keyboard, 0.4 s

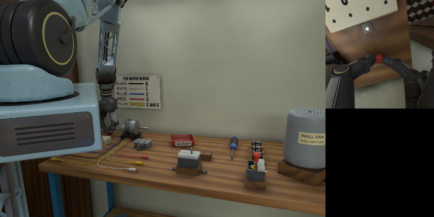R -296 370 1223, -4 100 3, -78 -5 63, 13, tips 0 -20 174, 30 117 163, 0 16 176, -30 114 166. Base. Camera 403, -1 21 98, 100 3 0

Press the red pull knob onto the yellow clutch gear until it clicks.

> d8 r31 s15 x13 thumb 0 1 0 index 0 -10 6 ring 0 -5 4
